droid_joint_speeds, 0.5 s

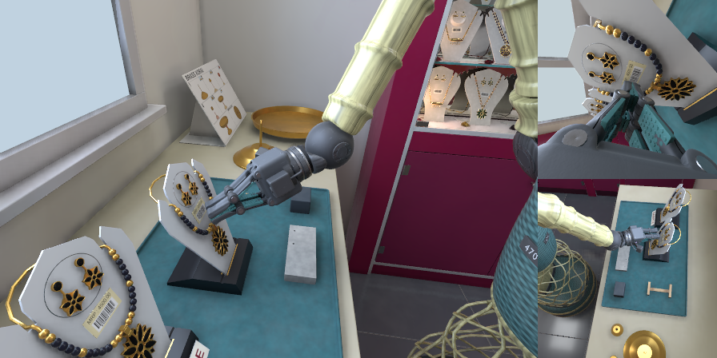R joints 150 0 21 125 -12 39 98, 754 46 157, 79 47 -39, -44 0 -90, 0. Torso joints 494. Base. Camera 624 441 457, 9 -86 -50, -99 -13 4

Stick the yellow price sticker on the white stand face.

[0.37, 0.04, 0.08, 0.27, 0.09, -0.08, 0.04, 0.29, 0.002, 0.000, 0.000, 0.000]
